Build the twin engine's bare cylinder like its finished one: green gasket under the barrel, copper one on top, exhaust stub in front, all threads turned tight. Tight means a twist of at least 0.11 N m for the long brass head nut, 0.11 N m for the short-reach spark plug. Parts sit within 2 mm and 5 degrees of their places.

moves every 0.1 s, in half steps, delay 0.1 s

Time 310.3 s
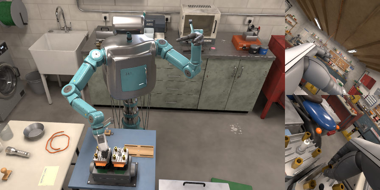C539 R447764436500600500528501404005t516532625i516560626m506545569e390714512 L554623502420495440441527577096t515512623i521394624m504394625e584704565

Rt493499500i505501500
Rt489503500i509498500
Rt489506500i510495500
Rt494507500i506494500
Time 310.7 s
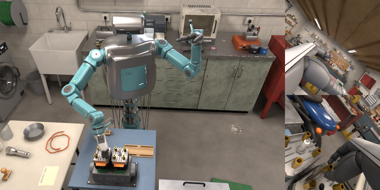C539 R447764436500600500528501404006t508532625i523561625m506545569e390714512 L554623502420495440441527577096t515512623i521394624m504394625e584704565

Rt501508499i500492499
Rt508510498i496489497
Rt509511498i495489497
Rt510507499i496493498
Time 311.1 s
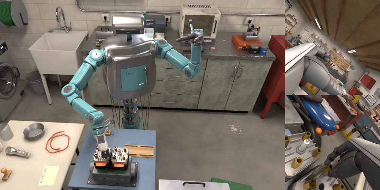C539 R447764436500600500528501404000t506539624i525554625m506545569e390714512 L554623502420495440441527577096t515512623i521394624m504394625e584704565

hold
Rt510508498i497493497
Rt510509497i497492496
Ri496491496
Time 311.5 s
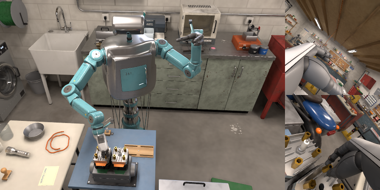C539 R447764436500600500528500404000t508536625i523555626m506545569e390714512 L554623502420495440441527577096t515512623i521394624m504394625e584704565

Rt510511496
Ri497490496
hold
Rt508513496
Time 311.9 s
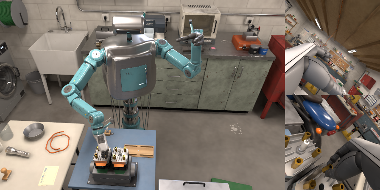C539 R447764436500600500528500404002t513534625i517557626m506545569e390714512 L554623502420495440441527577096t515512623i521394624m504394625e584704565

Rt504499500i499502500
Rt503496499i499505499
Rt500496499
Rt496498500i503502500
